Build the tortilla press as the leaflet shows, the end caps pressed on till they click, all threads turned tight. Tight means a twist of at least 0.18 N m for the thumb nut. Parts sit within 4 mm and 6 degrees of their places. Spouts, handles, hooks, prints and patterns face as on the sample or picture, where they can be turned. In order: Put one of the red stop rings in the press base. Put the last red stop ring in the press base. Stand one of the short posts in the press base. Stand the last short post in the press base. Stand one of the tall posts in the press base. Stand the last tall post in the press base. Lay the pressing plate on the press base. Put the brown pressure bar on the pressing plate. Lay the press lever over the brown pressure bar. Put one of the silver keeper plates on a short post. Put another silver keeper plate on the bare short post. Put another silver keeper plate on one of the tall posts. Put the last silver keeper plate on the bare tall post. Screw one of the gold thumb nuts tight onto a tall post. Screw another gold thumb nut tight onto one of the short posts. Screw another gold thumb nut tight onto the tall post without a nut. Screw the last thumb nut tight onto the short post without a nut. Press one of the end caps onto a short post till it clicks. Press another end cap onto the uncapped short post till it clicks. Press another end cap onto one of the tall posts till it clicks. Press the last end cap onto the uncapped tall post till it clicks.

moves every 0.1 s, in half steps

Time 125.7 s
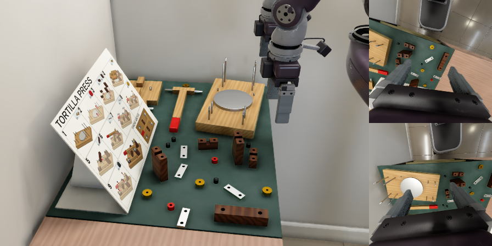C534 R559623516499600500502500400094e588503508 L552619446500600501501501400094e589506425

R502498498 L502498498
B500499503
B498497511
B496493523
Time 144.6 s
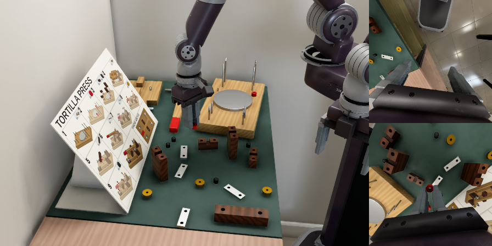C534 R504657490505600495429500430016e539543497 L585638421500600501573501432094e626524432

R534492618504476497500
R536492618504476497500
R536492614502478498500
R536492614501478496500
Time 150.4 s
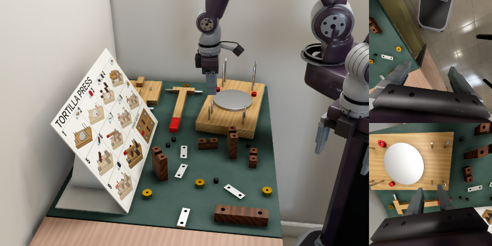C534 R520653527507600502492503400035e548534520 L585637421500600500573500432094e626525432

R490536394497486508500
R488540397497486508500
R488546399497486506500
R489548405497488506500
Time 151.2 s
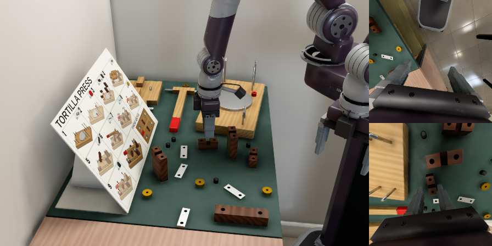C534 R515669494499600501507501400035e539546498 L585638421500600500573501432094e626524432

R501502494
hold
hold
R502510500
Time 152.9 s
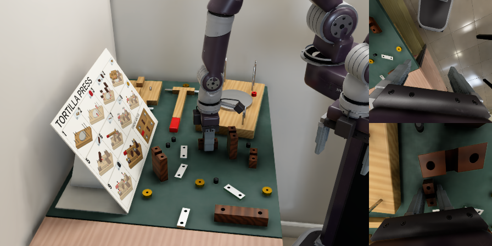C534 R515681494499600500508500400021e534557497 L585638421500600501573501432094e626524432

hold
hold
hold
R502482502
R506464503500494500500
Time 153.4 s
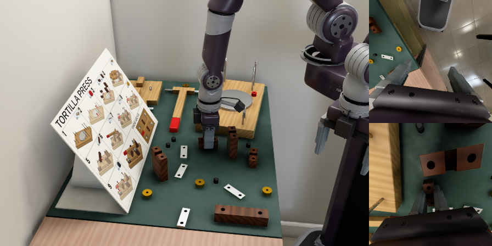C534 R515679494499600500508500400021e534556497 L584638421500600501573500432094e626524432

R518440512500474500500
R531422522500452500500
R542420531500436500500
R549428536500424500500
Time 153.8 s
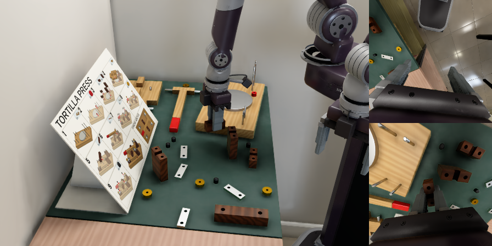C534 R522664499498600499543500410021e542543501 L585638421500600501573501432094e626524432

R549436536502418498500
R549440536502416498500
R549452538502418500500
R554468539502422500500
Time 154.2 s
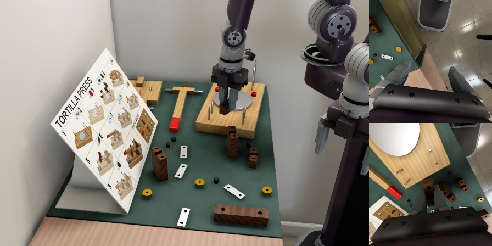C534 R532654506498600500586501448021e553531506 L585638421500600501573501432094e626525432

R563496546502438498500
R572516553500458498500
R560522544500478500500
R540516531e507510523
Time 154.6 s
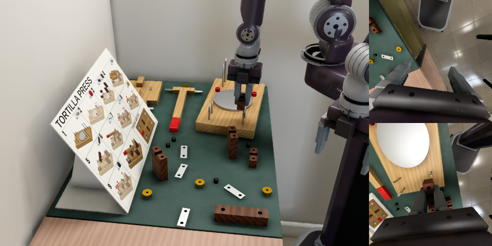C534 R544656515499600500596501472021e557530513 L585637421500600501573501432094e626525432

R522508515e504506512
R511502505e501502504
R504498499500498500500
hold
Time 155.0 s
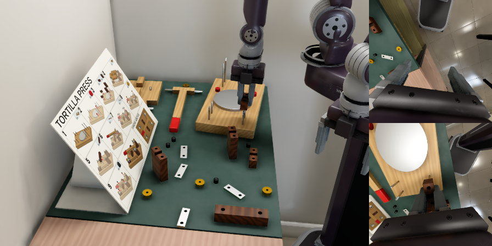C534 R545657517499600500596501473021e558531515 L585637421500600501573501432094e626525433

hold
R502502500
R502506500
R502508500e482508502
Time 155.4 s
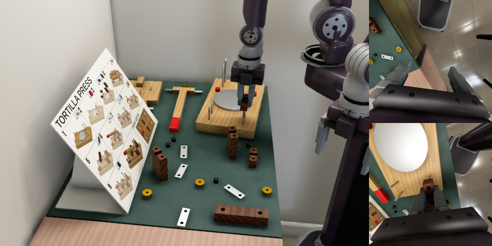C534 R545658517499600500596501474021e557532515 L585637421500600500573501432094e626525433

R502508500e476508503 Le498496498
R502510500500500500500e480508503
R502512500e484512502
R502512500e482512502
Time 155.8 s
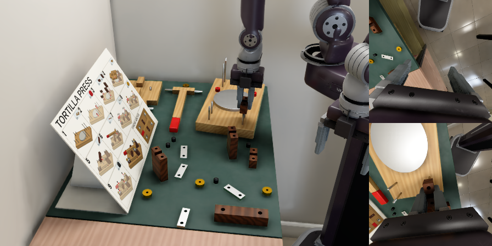C534 R545661517499600500596501474021e553534515 L585637421500600500573501432094e626525432

R502512500e478512503 Le500498500
R504514499e478514503 Le502500500
R504514499e480514503 Le504500499
hold
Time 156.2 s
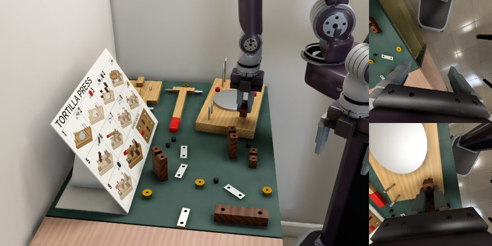C534 R545664517499600500596500474021e548537516 L585638421500600500573501432094e626525432

hold
R502498500
hold
R502500500
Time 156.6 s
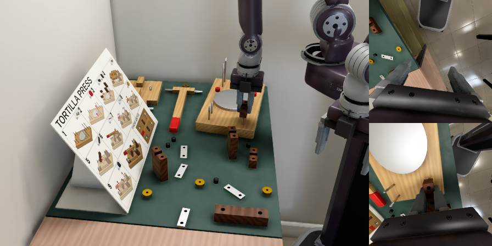C534 R545664517499600500596501474021e548537516 L585638421500600500573501432094e626525432

R502508500
R504518499
R504530499
R502534500
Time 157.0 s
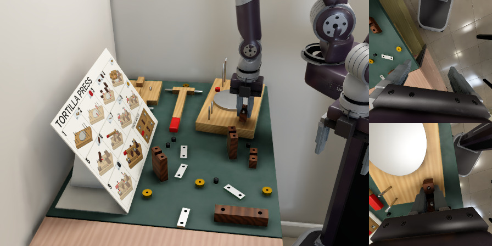C534 R545669517500600500596500474021e545541516 L585637421500600500573501432094e626525432

R502528500
R502516500
hold
hold
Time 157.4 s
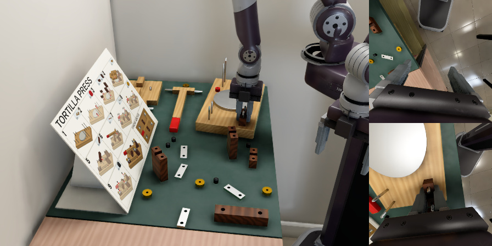C534 R545672517499600500596501474021e543545517 L585637421500600501573501432094e626525432

hold
hold
R502500500500500500510
R502500500500500500507
hold
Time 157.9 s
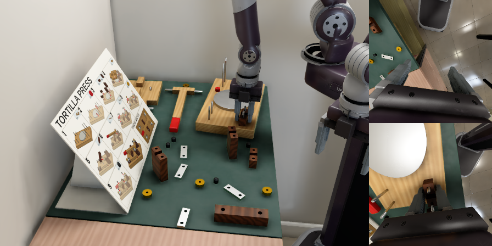C534 R545672517499600500596501474028e542546517 L585638421500600500573501432094e626525432

hold
hold
hold
R502486500
R502468500
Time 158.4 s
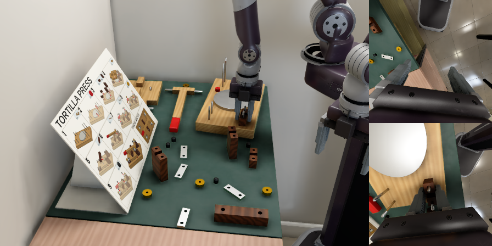C534 R545670517499600500596501474028e543545517 L585638421500600500573500432094e626525432

R504440497
R503422492
R506432467500498500500
R508454438500496500507
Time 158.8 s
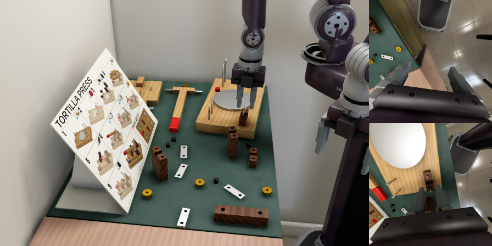C534 R546657512499600500597501474032e553532513 L585637421500600500573500432094e626525432

R509486414500494500500
R509510402500492498500
R508524396500492498500
R506530396498492500500
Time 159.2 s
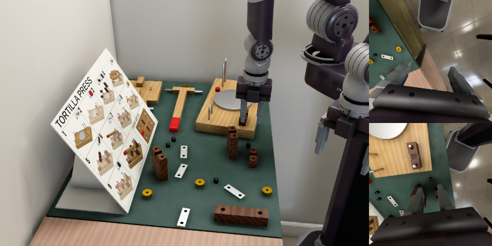C534 R547660492499600500598501480035e553533496 L585638421500600500573500432094e626525433

R508538406498494500500
R505544421498494500500
R504538443
R501526464498498500500
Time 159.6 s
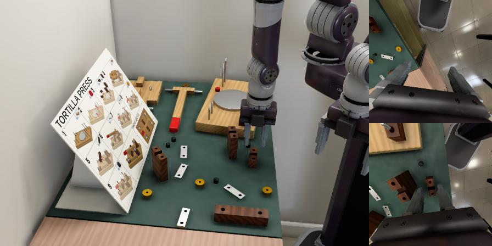C534 R548669477500600500598501483035e554542482 L585638421500600501573501432094e626525433

R500510482
hold
hold
R502498500
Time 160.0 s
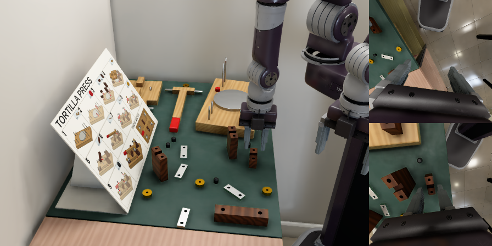C534 R548670476499600499599501483035e556544481 L585637421500600500573501432094e626525433

hold
hold
R502512500
R502524502
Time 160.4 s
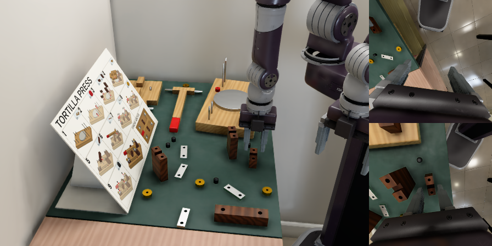C534 R548671476499600500599500483035e556545481 L585638421500600501573501432094e626525432

R502536502
R502542502
R504540501
R504528501
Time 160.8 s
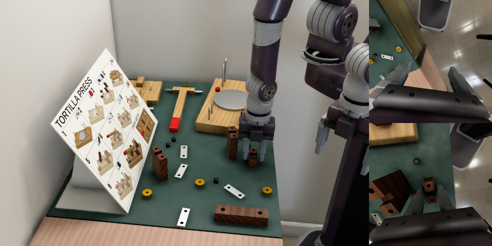C534 R548680476500600500599500483035e556553481 L585638421500600501573501432094e626525432

R502514502
hold
hold
hold
R502498500500500500465
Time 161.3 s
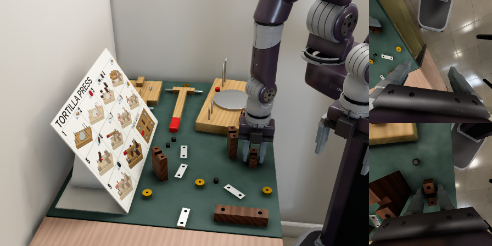C534 R548681476499600499599501483035e556555481 L585638421500600501573501432094e626525432

hold
hold
hold
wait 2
R502486500
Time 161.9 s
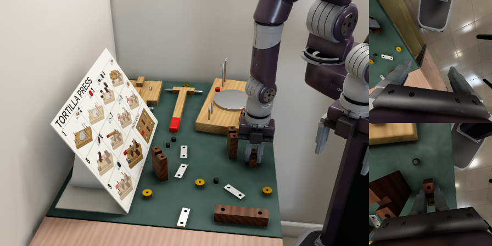C534 R548681476499600500599500483021e556555481 L585638421500600501573501432094e626525432

R500468502e496470501 Le502500500
R495442511e491442505 Le504500499
R491420519
R482410533500502500500
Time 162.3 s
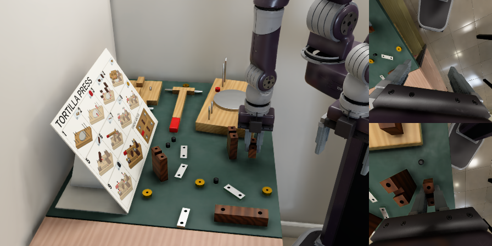C534 R547673477499600499599501483021e557544484 L585637421500600501573501432094e626525433

R472414550500504500500
R461434568502506500500
R453454583502506500500
R448472592502506500500
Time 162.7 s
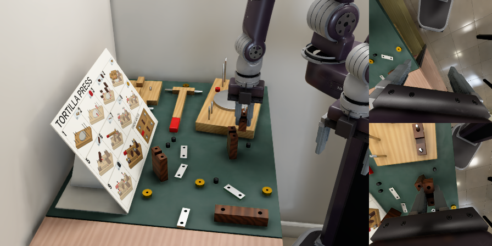C534 R539656491499600499598501480021e559533497 L585638421500600501573501432094e626525432

R444478594502506500500
R444486594
R444494594502504502500
R448506592502506502500
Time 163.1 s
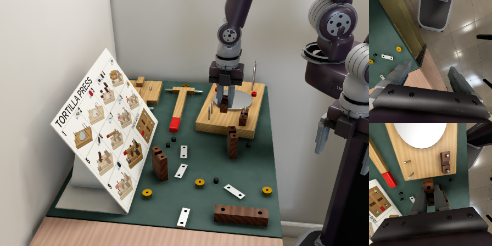C534 R527653510499600499597500476021e555533510 L585638421500600501573501432094e626525432

R453512583504506499500
R466514561504504499500
R479510539502502502500
R490504517
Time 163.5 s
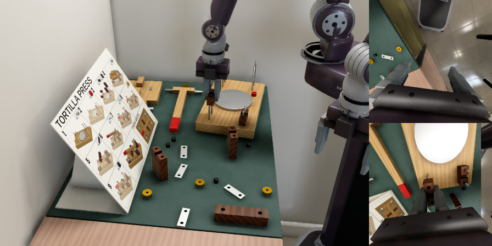C534 R519656523500600500596500473021e550537517 L584638421500600500573501432094e626525432

hold
hold
hold
R502502502
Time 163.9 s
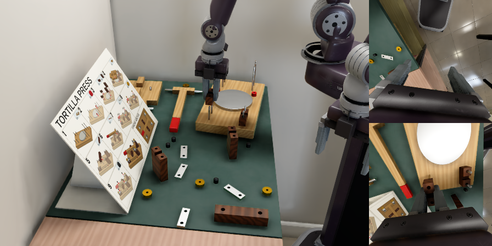C534 R519656524499600500596501473021e550537518 L585638421500600501573501432094e626525432

R502506502
R504508501
R502508500
R502508500
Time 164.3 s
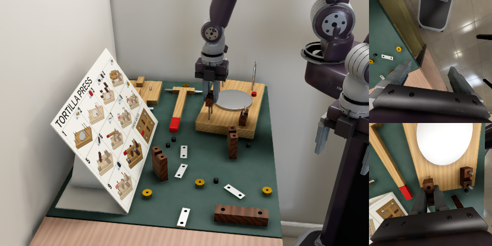C534 R519658524499600500596501473021e549538518 L585638421500600500573501432094e626525433

R502510500
R504512499
R504514499
R504514499
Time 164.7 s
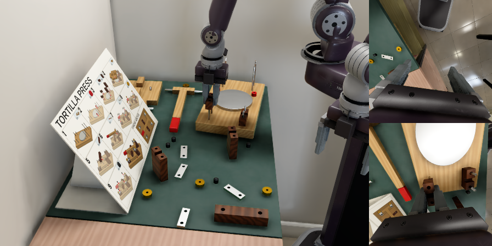C534 R519661524499600500596501473021e547541518 L585638421500600501573501432094e626525433

R502512500
R502506500
hold
hold
hold
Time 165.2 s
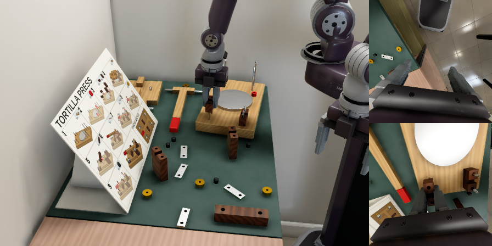C534 R519663524499600500596501473021e546542518 L585638421500600501573501432094e626525432

hold
R502508500e500512500 Le508506503
R502520500
R504530499
R502532500
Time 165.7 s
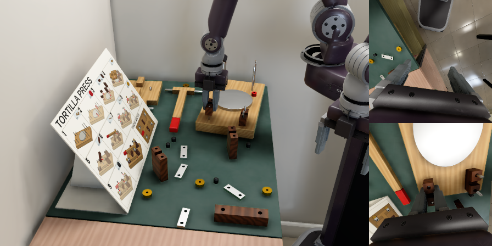C534 R519667524499600500596501473021e545545519 L585637421500600500573501432094e627526433

R502530500
R502516500
R504506499
hold
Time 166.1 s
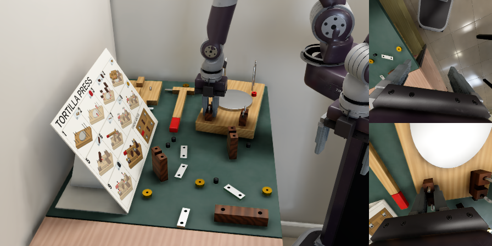C534 R519671524499600500596501473021e543549519 L585637421500600501573501432094e627526433

hold
hold
R502498502500500500510
R502498502500500500507
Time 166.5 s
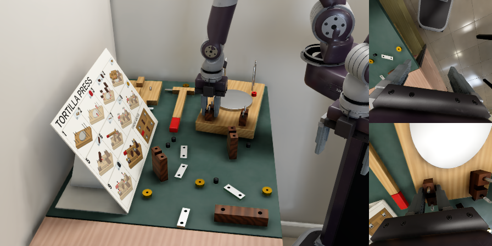C534 R519671524499600500596501473029e543549519 L585638421500600501573501432094e627526433

hold
hold
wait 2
R502482500
R504462497
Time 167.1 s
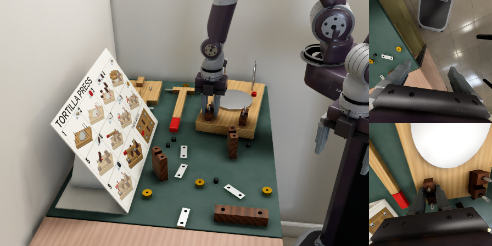C534 R519669524499600500596501473028e543548519 L585638421500600501573501432094e627526433

R505432493
R510412483500496500500
R520422453500488500500
R534448421500480500507
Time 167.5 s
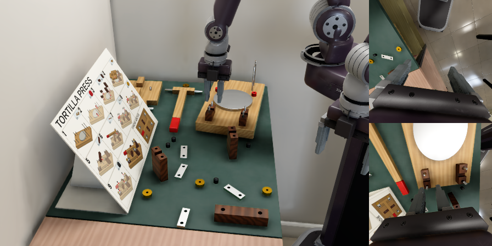C534 R522654517499600501598501478031e552536515 L585637421500600500573500432094e627526433

R541476398500474498500
R544496391498472498500
R544510391498472498500
R541518402498476500500
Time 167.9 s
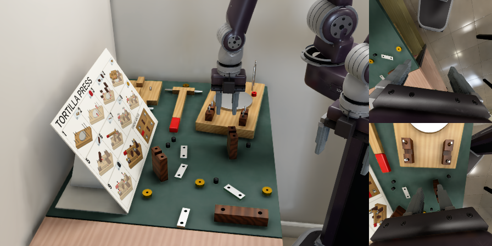C534 R530654496499600501600501497035e557533502 L585638421500600500573500432094e627526433

R532518425498480500500
R522514453498488500500
R511506476498494498500
R507502491
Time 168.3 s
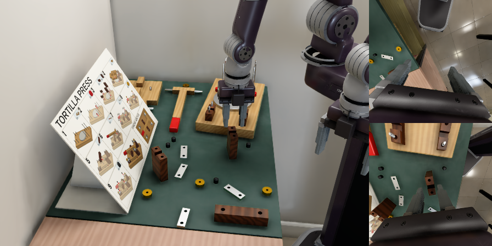C534 R533657487499600500600501505035e557535495 L585638421500600501573501432094e627526433

hold
hold
hold
hold
hold
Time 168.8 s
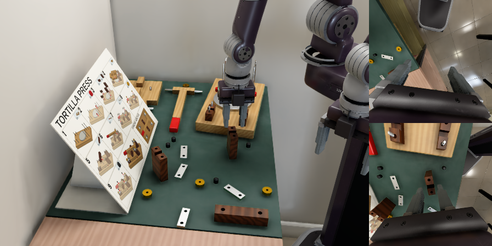C534 R533657487500600500600500505035e557535495 L585638421500600501573501432094e627526433

R502498502
hold
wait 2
R504510499
R504524499
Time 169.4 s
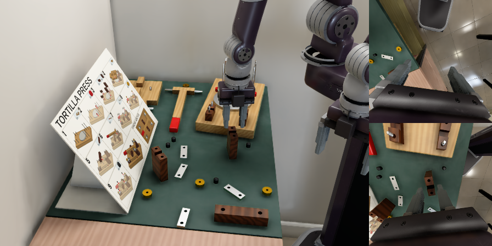C534 R533658487500600500600500505035e557535494 L585637421500600501573501432094e627526433

R502538500500500502500
R502542500
R502538500
R502530502
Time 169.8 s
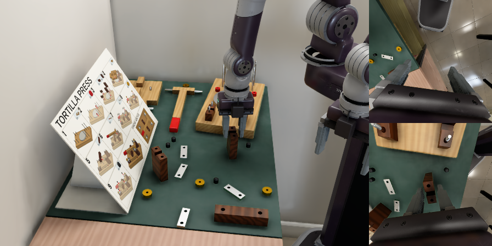C534 R533667486499600500600501505035e552542492 L585638421500600501573501432094e627526433

R502516502
hold
hold
hold
R502498500500500500465
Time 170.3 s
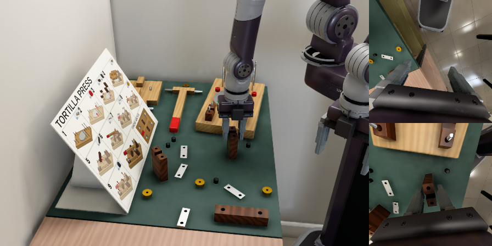C534 R533668487499600500600501505035e550544492 L585638421500600501573501432094e627526433

hold
hold
hold
hold
hold
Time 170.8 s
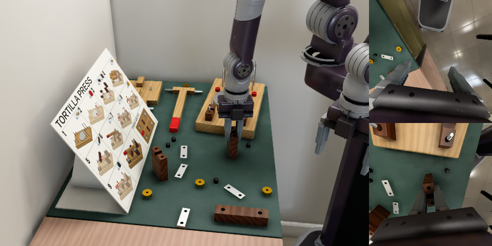C534 R533668487499600500600501505021e550544492 L585638421500600501573501432094e627526433

R502482502
R503464506500504500500
R503440524500516500500
R504422544500532500500
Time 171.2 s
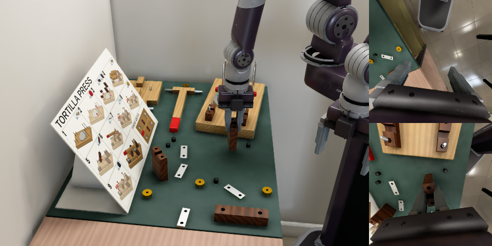C534 R533660490499600500600501498021e554538495 L585638421500600501573501432094e627526433

R504418562500554500500
R504426572500572500500
R502440574500580500500
R501452570502582498500
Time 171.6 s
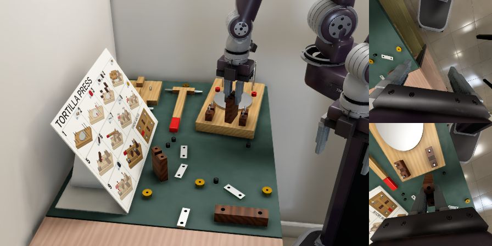C534 R534646504498600499587501450021e564527505 L585637421500600501573501432094e627526433

R503460568502582498500
R503464568502584500500
R503470568502584500500
R503474568502582500500
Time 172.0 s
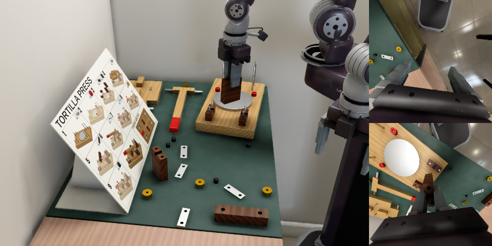C534 R534639518499600500544500410021e570523512 L585637421500600501573501432094e627526433

R503478570500582500500
R501476570500582500500
R501476570502584498500
R503476570502584498500
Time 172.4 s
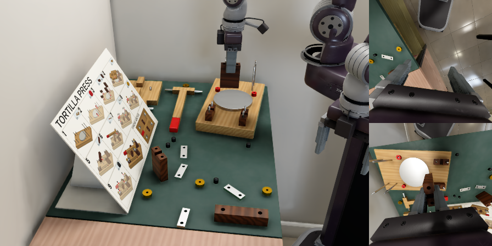C534 R534635533499600500486500401021e572521518 L585637421500600501573501432094e627526433

R504478572502584500500
R504476572502582500500
R502476574500582500500
R502476574500582500500
